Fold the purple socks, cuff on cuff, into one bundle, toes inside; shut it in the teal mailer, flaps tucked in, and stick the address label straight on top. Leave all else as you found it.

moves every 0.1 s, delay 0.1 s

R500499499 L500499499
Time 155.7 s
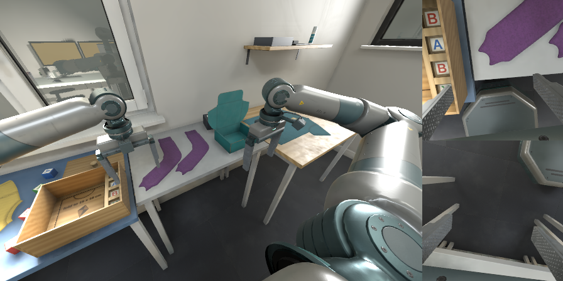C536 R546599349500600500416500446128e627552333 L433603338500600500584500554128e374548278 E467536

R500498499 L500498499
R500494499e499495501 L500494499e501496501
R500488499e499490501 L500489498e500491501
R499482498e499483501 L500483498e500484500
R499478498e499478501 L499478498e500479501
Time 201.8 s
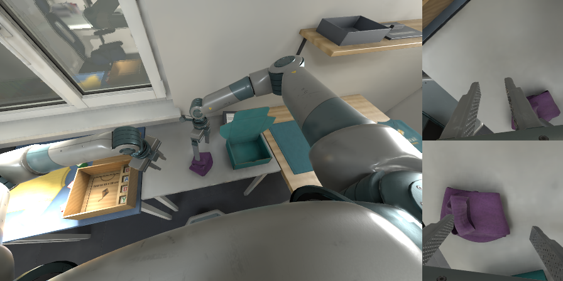C556 R488672347503598479536518592123e562566356 L441655320506598516537483591040e357585279 E485556

R503495501502475503500
R504494501503468504500
R504494501504462505500
R505493502504457505500e499490501
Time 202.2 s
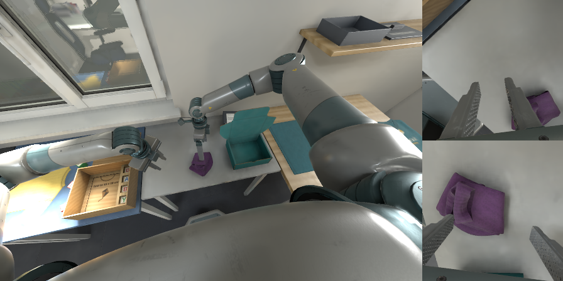C556 R489670347505598483504517599123e562565356 L441655320506598516537483591040e357585278 E485556

R505492503504454505500e498486502
R504492503504452506500
R504493502505452506500
R504492502504456506500
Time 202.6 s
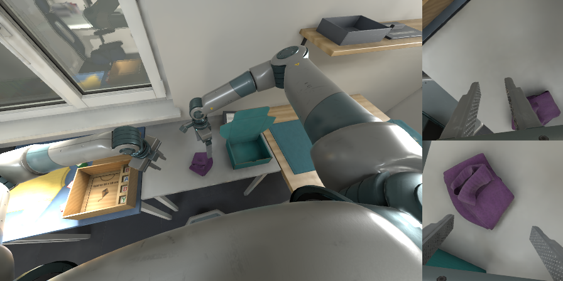C556 R491667349505600491449510585123e562560357 L441654320506598516537483591040e357585279 E485556

R504493501504460505500
R503494501503467504500
R502495501503473503500
R501496500502480502500
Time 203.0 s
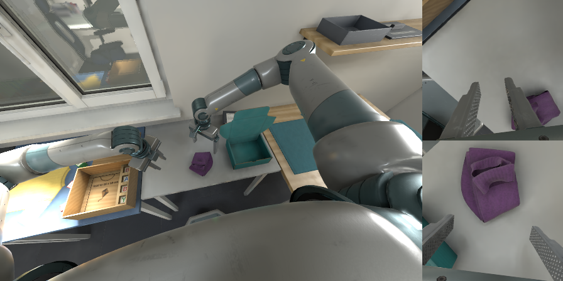C556 R491665349501600498415502552123e565557357 L441654320506598516537483591040e357585279 E485556

R501497500501486501500e500496500
hold
hold
hold
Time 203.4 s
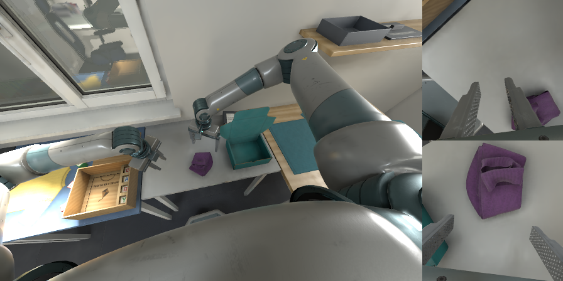C556 R492665350500600500407500538123e565556357 L441655320506599516537483591040e357586278 E485556

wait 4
R500500498
hold
hold
R500499499
hold
hold
R500500498500505500500
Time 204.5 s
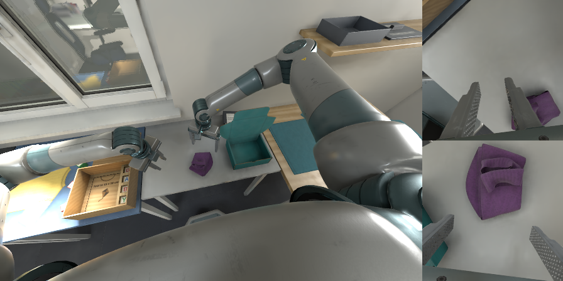C556 R491665349500600499407500538123e565556357 L441655320506598516537483591040e357586278 E485556

R499501497499511500495
R498503495497519499500
R498505494496525498495
R497506493495533497500e494509500
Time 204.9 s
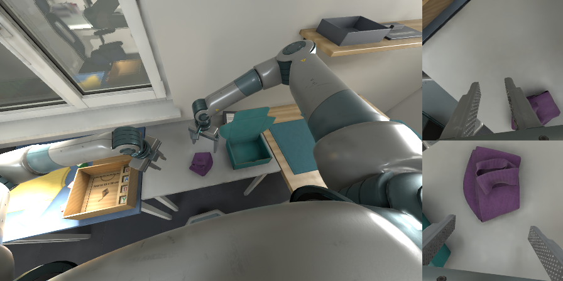C556 R491665349500600498412501548118e565557357 L441655320506598516537483591040e357586278 E485556

R496507492494539497495
R494507490493544497500
R494508490493547496495
R494508490493548496500
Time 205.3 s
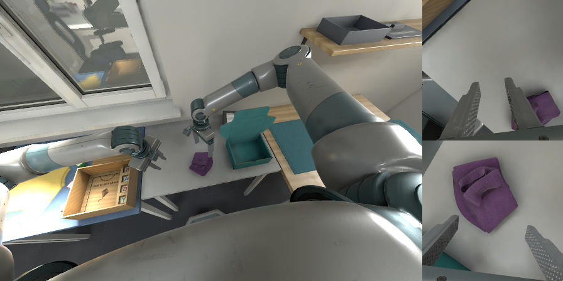C556 R489667346502599490442509581108e563560357 L441654320506598516537483591040e357585279 E485556

R493508490493546497495
R494508491494541497500e502512498
R495507492495535497495
R496509494496528498500
